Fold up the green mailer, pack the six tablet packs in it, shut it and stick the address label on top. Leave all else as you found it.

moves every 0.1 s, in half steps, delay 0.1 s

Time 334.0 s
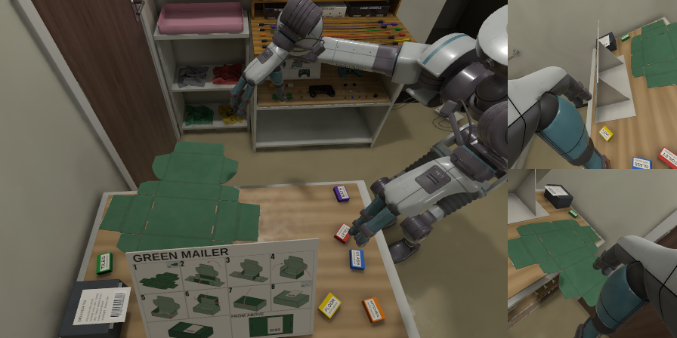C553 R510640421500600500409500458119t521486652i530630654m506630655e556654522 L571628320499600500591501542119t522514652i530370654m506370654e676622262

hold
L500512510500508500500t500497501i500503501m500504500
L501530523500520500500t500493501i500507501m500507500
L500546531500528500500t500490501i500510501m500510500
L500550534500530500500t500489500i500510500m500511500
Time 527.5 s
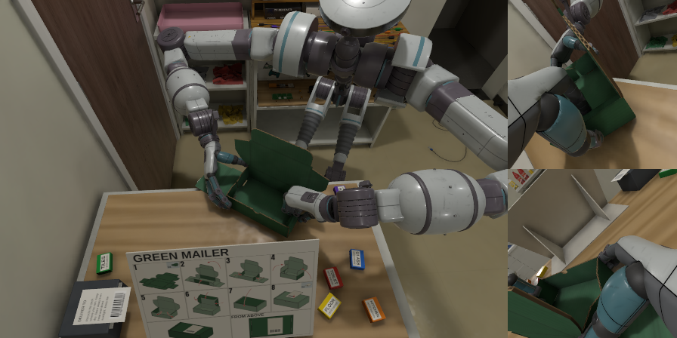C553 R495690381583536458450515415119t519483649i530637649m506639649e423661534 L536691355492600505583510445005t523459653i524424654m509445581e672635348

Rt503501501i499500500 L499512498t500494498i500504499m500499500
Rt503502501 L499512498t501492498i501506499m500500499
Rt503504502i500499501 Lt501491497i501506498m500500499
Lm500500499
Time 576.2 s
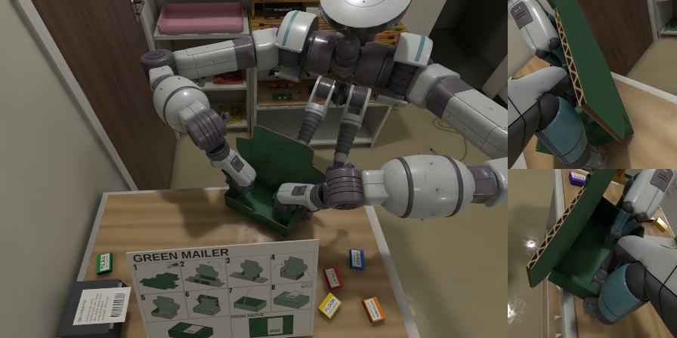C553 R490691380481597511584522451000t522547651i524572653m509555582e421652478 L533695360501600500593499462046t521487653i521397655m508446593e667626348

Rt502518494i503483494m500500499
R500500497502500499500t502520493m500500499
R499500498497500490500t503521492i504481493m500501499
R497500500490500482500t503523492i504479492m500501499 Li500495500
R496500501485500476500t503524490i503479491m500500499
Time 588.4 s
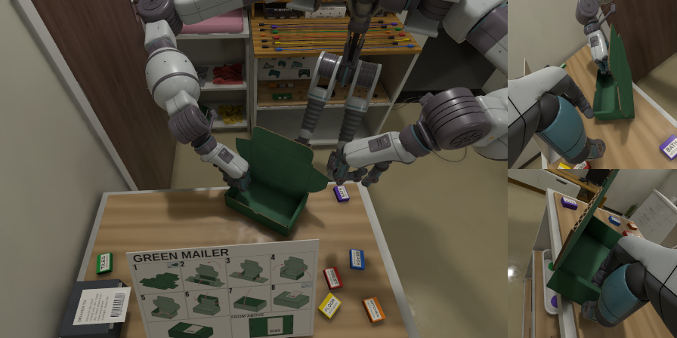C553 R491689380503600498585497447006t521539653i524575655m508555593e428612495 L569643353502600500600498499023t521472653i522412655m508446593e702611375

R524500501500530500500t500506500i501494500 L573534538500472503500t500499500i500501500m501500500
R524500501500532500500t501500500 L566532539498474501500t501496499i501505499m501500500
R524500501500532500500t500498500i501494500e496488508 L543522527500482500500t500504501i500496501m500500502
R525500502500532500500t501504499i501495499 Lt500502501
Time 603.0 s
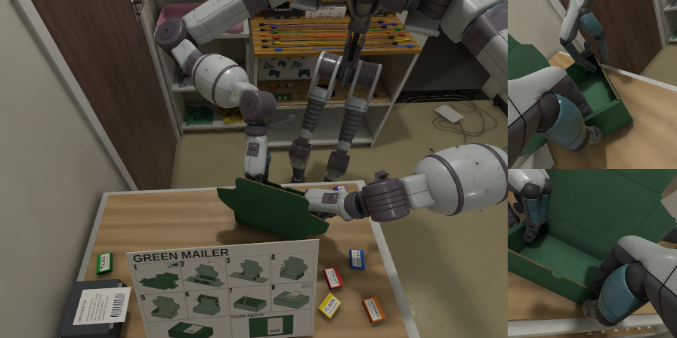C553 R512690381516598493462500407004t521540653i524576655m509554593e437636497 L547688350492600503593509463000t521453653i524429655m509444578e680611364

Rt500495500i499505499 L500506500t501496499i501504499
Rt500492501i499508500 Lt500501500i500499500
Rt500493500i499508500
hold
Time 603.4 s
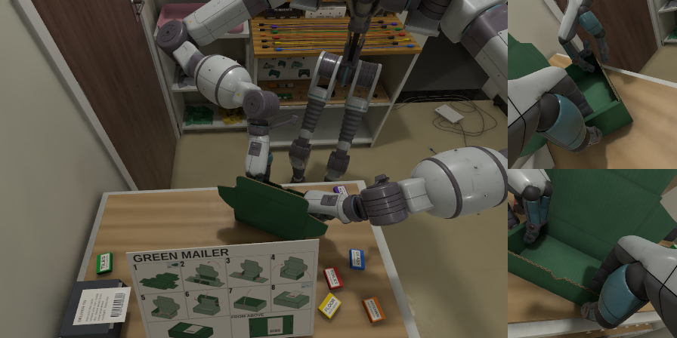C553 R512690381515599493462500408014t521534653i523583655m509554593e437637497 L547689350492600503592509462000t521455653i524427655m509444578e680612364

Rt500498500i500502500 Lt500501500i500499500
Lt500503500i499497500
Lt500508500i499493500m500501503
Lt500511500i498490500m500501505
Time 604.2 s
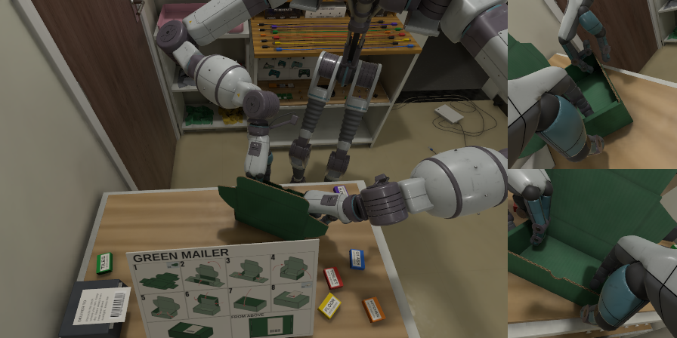C553 R512690381515599493462500407018t521531653i523584655m509554593e437637497 L547689350492600503592509462018t521469653i522415655m509446588e680612364

Lm499500503
R501496502 L500496500m499500503
R501476502e493486495 L500474500
R500452500e490476490 L500450500m500499502
R499438498e488472489 L500434500
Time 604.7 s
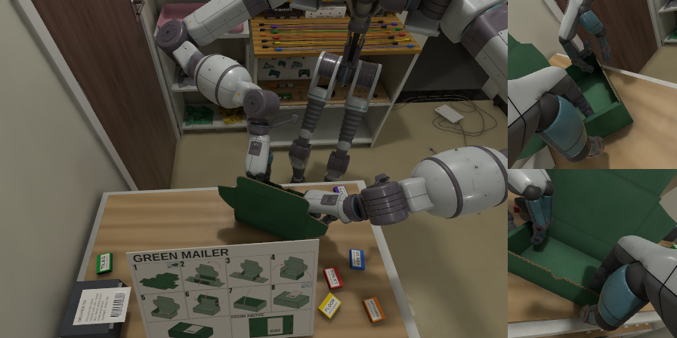C553 R512687381515599493462500407018t521531653i523584655m509554593e436634496 L547686350492600503592509462018t521469653i523414655m508446592e681610364

R501442502e491476489 L500440500
R500462500 L500462500
hold
R500500500502500499500
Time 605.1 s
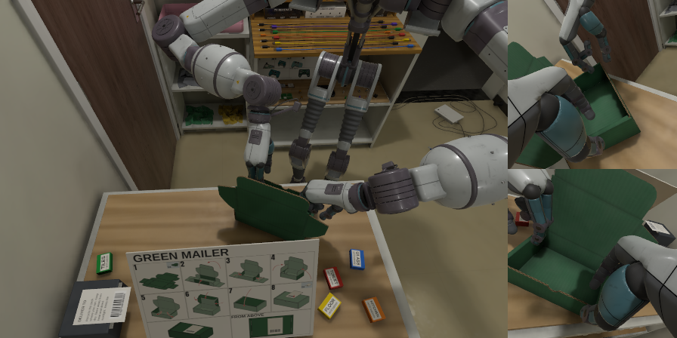C553 R513677381515599493462499407017t521531653i523584655m509554593e435631494 L547676351492600503592509462019t521469653i523414655m508445593e682606363

hold
hold
R500500500
hold
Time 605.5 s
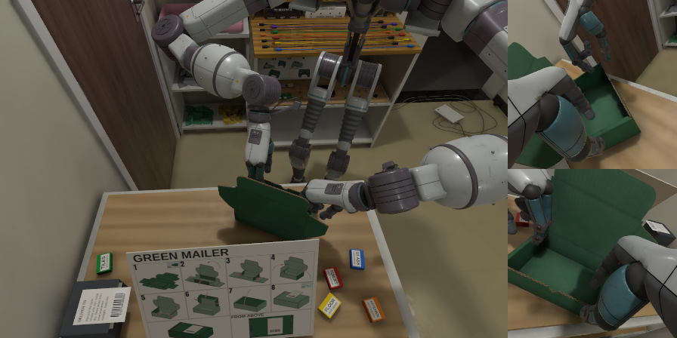C553 R513677381516599494462500408017t521531653i523584655m509554593e435631494 L547676351492600503592509462019t521469653i523414655m508445593e682606363

L500498503
hold
hold
hold
R461488503499494506500 L540492480500488497500t500502500i499499500e535482510
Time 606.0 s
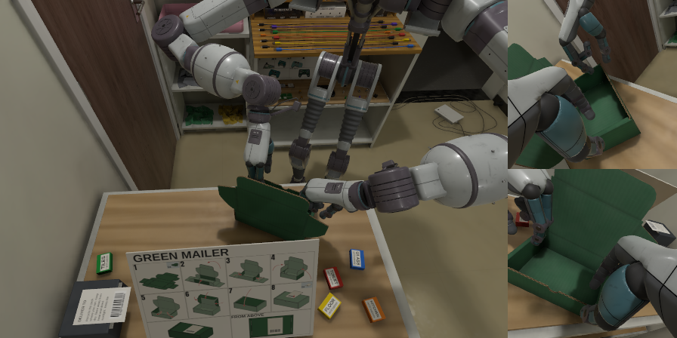C553 R513677381516599494462500407017t521531653i523584655m509554593e435631494 L547676351492600503592509462019t521469653i523414655m508445593e682606363

R421478505500488510500t500499500i499501500 L580484465499476496500t500505500i499495500e573468526
R391474507500484516500t500495500i499505500 L605482476499466496500t500507500i499494500
R390482511500484516500t500492500i499508500 L597494514501466494500
R386488506500482516500t500489500i499510500 L576512554501468494500
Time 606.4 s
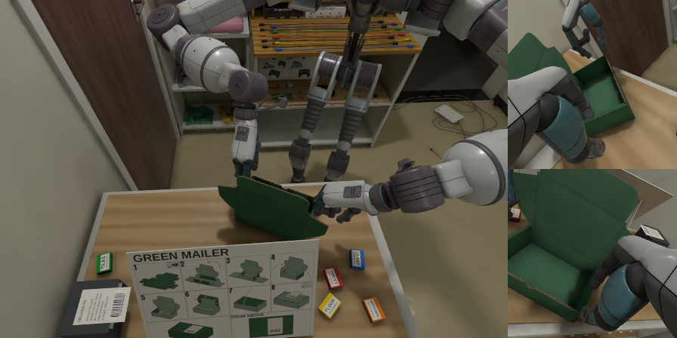C553 R497674382508600495470498405022t521529653i522587655m509554593e429621505 L562674347494600501597506478027t521475653i522409655m508445593e698600370

R384490497500482516500t500489500i499511500 L550524586498468494500
R389494475501482517500e488462523 L534532604499468493500e554494534
R400494450501484517500e494474492 L531532607501468494500e544502531
R415496425500484516500 L531532607501468494500e538514531
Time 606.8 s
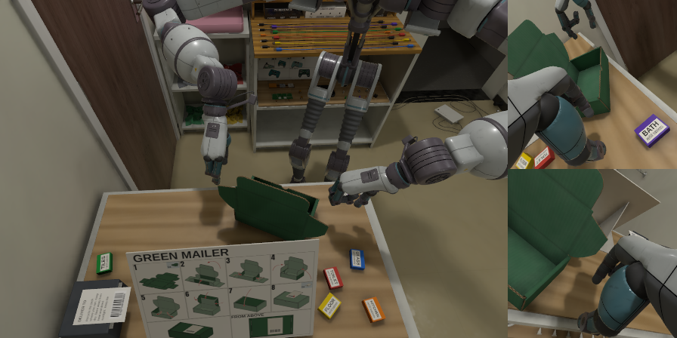C553 R474672380498600496482495402039t521517653i521599655m509554593e427614511 L572678364498600500600502501029t521476653i522408655m508445593e710599378

R426500410500482516500 L530532600499470496500e533524530
R430502405501482517500 L519520564499480498500
R430502405500482518500
R426508410498484517500
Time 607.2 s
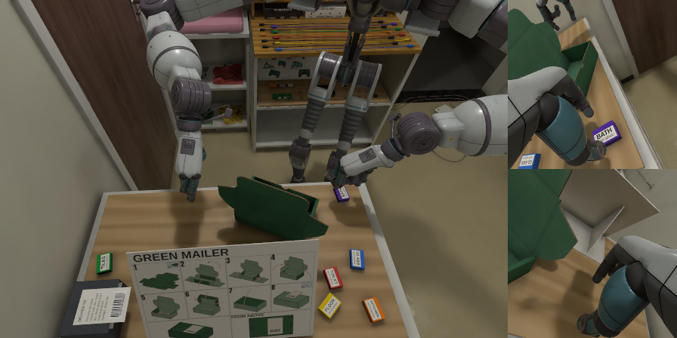C553 R458671363487599496495495400040t521517653i521600655m509554593e428614498 L577683380500600499598501518029t521476653i522408655m508445593e715603382

R420516416498484517500 L499502498502500499500
R415520422500482518500e513500443
R413526429500482518500e512498446 L500500500
R410528434498482517500
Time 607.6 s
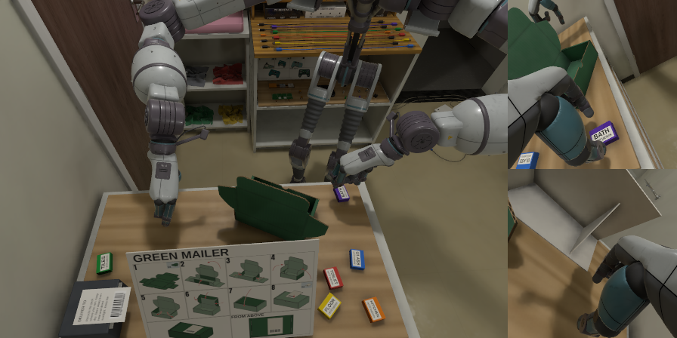C553 R442675346477597494508496400040t521517653i521600655m509554593e431615486 L577684380500600500598500518029t521476653i522408655m508445593e714603382

R410532434498482517500
R408532433498482517500
R408534433500484518500
R408534436500484518500
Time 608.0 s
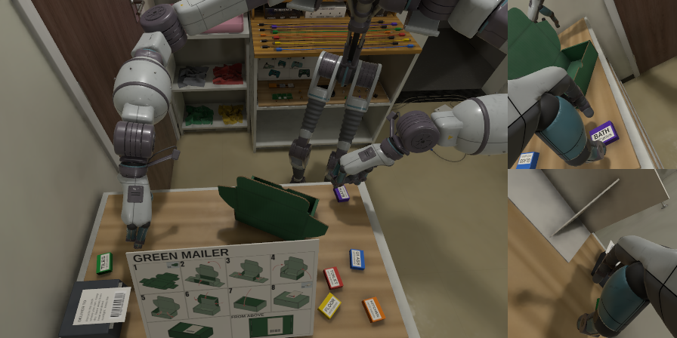C553 R423681333467594491521498402040t521517653i521600655m509554593e435616474 L577683380500600500598500518029t521476653i522408655m508445593e714603382

R415528438498484517500e533504426
R444518460499488511500
R479508484
hold
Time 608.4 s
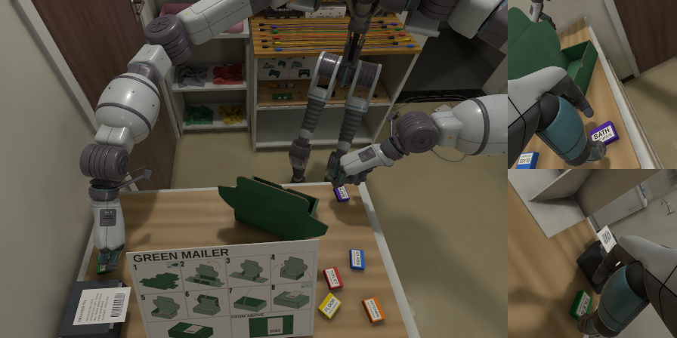C553 R408685323460591488530501405040t521517653i521600655m509554593e440617463 L577684380500600500598500518029t521476653i522408655m508445593e714603382

hold
hold
R484526490498506501500
R466548481500510500500t500504500i500498500
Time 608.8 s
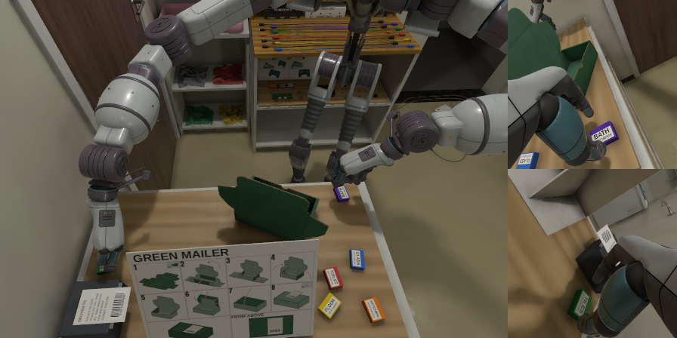C553 R408685323460591487530500405040t521516653i521600655m509554593e441617463 L577683380500600500598500518029t521476653i522408655m508445593e714603382

R465560482500510500500t500503500i500499500
R473550489t501507500i501495500m500500499
R485532497t500501500i500499500m500499500
Rt500501500i500498500m500499500
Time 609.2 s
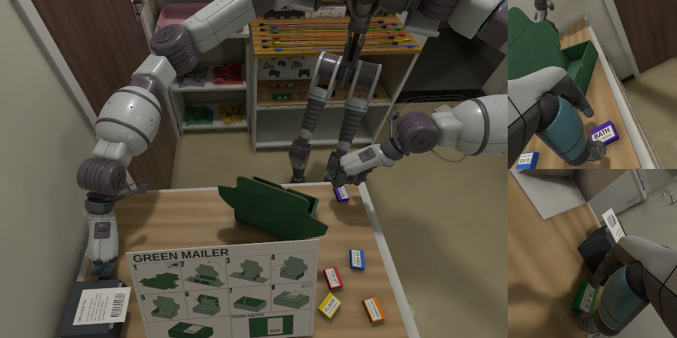C553 R402696320459591490525500403034t521521653i522597655m509554592e446622456 L577684380500600500598500518029t521476653i522408655m508445593e714603382

R498502501t500499500i500499500m500500501
Rt500501500i500498500
Rt500504500i500495500
Ri500495500
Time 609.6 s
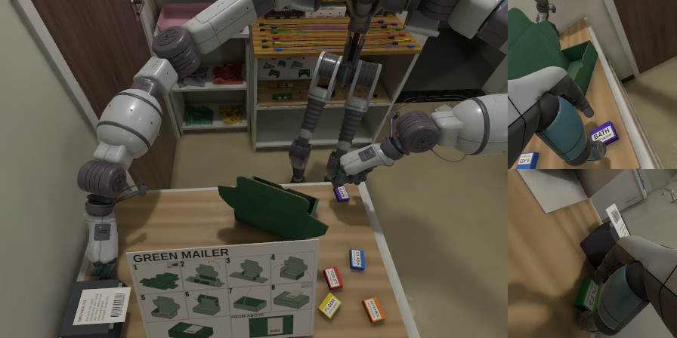C553 R402696320459591489525500403033t521521653i521595655m509554593e446622457 L577683380500600500598500518029t521476653i522408655m508445593e715603382

Rt501505500i501495500
Rt501501500i500499500
Rt501506499i501493499m500500498
Rt501513498i501487498m500499496
Rt501517497i502483497
R500494500m500500496
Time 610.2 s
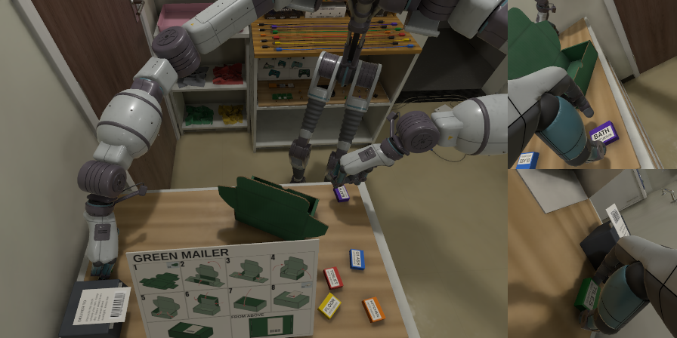C553 R402696320459591489525500403028t521524653i522592655m509554590e446622457 L577683380500600500598500518029t521476653i522408655m508445593e715603382

R500456500500496500500t502517497i503482497m500500496
R501412502500492500500m500500496e476458518
R514390517500488500500i502483497m500500496
R535404536502484499500
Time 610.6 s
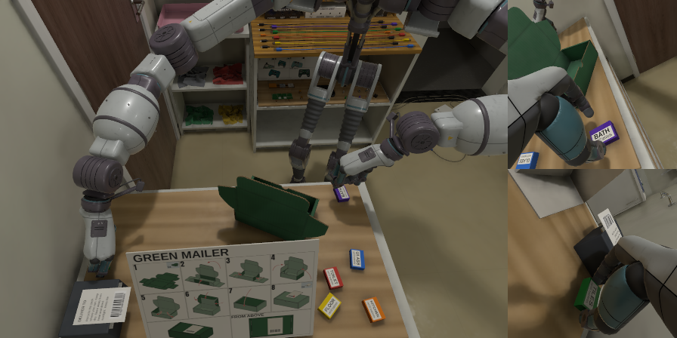C553 R402685320459590488528500404027t521525653i522591655m509554586e441616461 L577683380500600500598500518029t521476653i522408655m508445593e714603382

R558440561502480499500m500500496
R572470575502480499500
R580494584502480499500m500501497e459492598
R583496585500480497500e465488593
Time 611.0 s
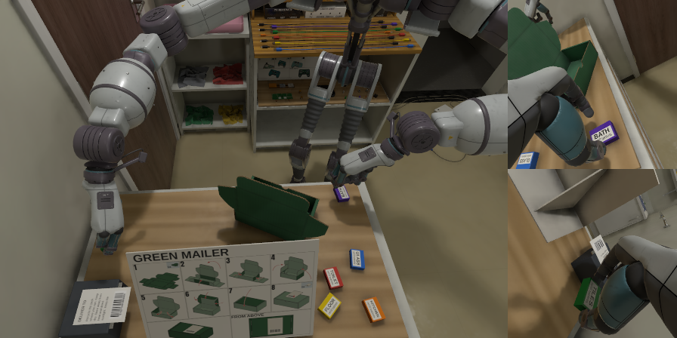C553 R414674333460590483540500408027t521524653i522591655m509554581e433613478 L577684380500600500598500518029t521476653i522408655m508445593e715603382

R584496586500478497500
R584494586500478497500m500501498
R584496586503478497500
R583496585503480497500
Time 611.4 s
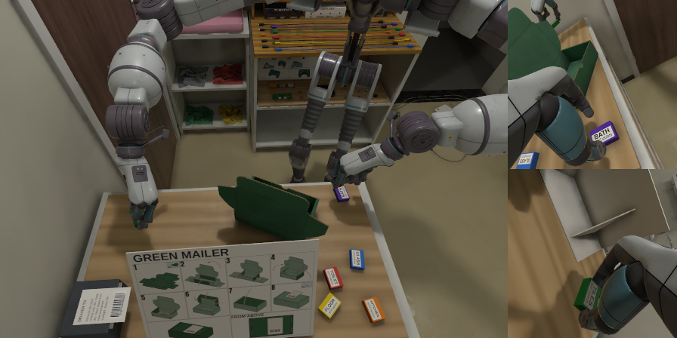C553 R430673349463590477553500415028t521524653i522591655m509555579e428611496 L577683380500600500598500518029t521476653i522408655m508445593e715603382

R584498583502480496500e486482571
R584498586500480497500
R584496586500478497500
R586496585502478499500
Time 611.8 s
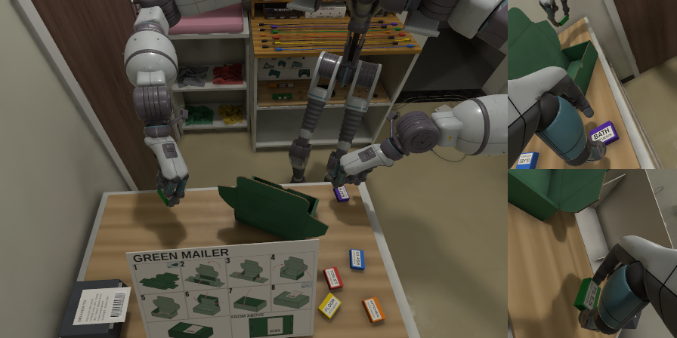C553 R447672366466590472564500423028t521524653i522591655m509556578e425608511 L577684380500600500598500518029t521476653i522408655m508445593e715603382

R591498570503480497500
R602500551503480497500
R609504516503480497500e502506483
R612504488502478499500e505516452
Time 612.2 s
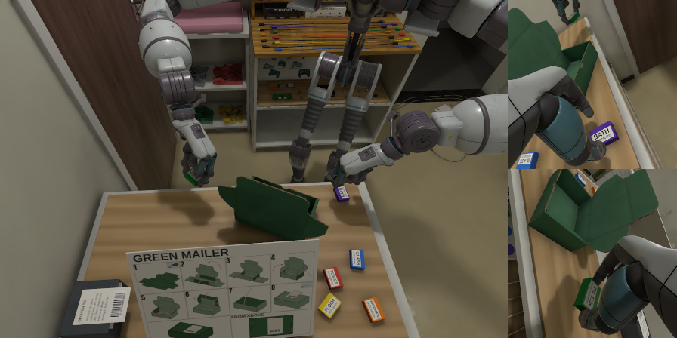C553 R466672378471590468574500433028t521524653i522591655m509556578e425607516 L577683380500600500598500518029t521476653i522408655m508445593e714603382

R614506468502478499500e508524431
R611508465502480499500e512528423
R612506463500480497500
R611506465500480500500
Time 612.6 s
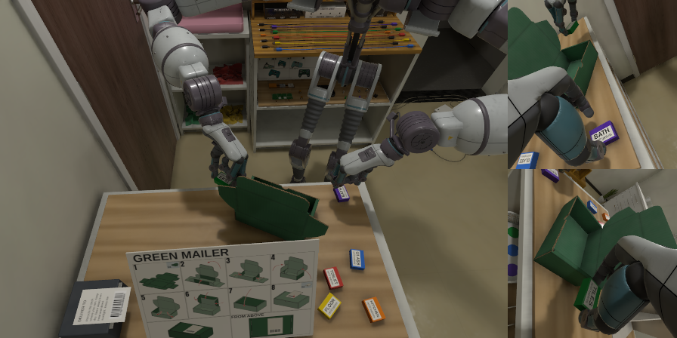C553 R488673372476591465583501444028t521524653i522591655m509556578e427612501 L577684380500600500598500518029t521476653i522408655m508445593e714603382

R610504464500480500500
R610506464500480500500
R604522463499480498500e529530419
R593542468499480498500
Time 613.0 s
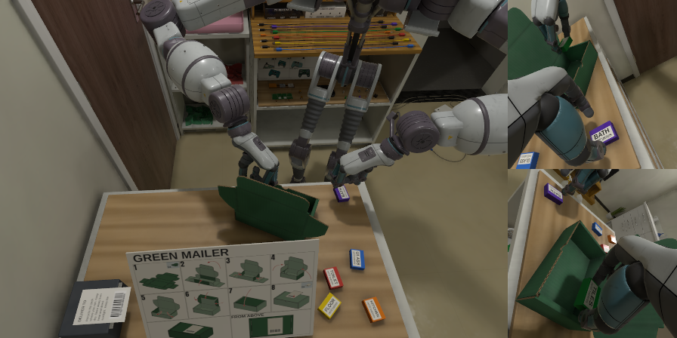C553 R511675365481591462590501456028t521524653i522591655m509556578e432619484 L577683380500600500598500518029t521476653i522408655m508445593e714603382

R562570480
R532590492
R507588499
R498566501
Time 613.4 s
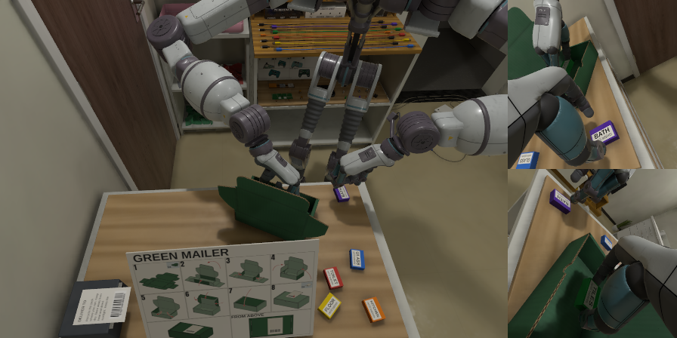C553 R522689361484591461593500462028t521524653i522591655m509556578e438627478 L577684380500600500598500518029t521476653i522408655m508445593e715603382

R498534501
R501514502
hold
R500500500
